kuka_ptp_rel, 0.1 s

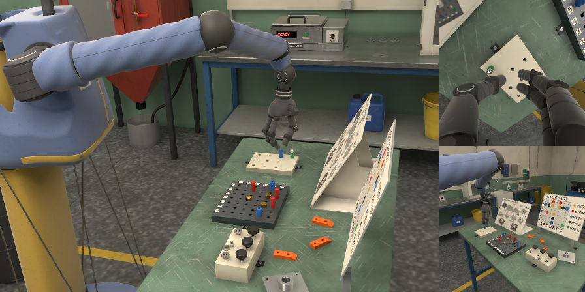R joints 102 -4 -117 74 -70 23 -48, 798 180 100, -7 -5 -100, -80 -59 9, 22, tips 0 -23 177, 15 21 178, -15 21 178. Torso joints 748. Base. Camera 871 -1677 945, -15 90 -42, 99 14 -6

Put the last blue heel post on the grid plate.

PTP_REL {A1 -0.45, A2 -1.26, A3 -0.30, A4 -1.58, A5 0.22, A6 0.30, A7 -1.05}
